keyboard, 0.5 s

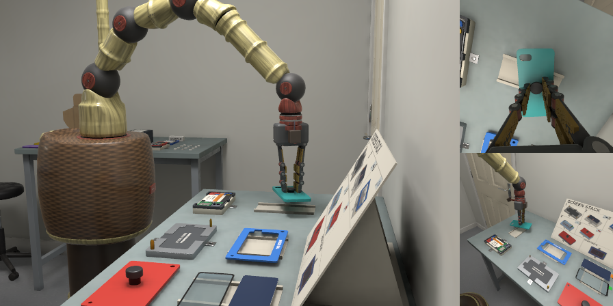R 171 315 1342, 1 100 0, 99 -1 16, 25. Camera 389, 0 16 99, 100 2 0

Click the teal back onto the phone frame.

> a68 w16 q48 x6
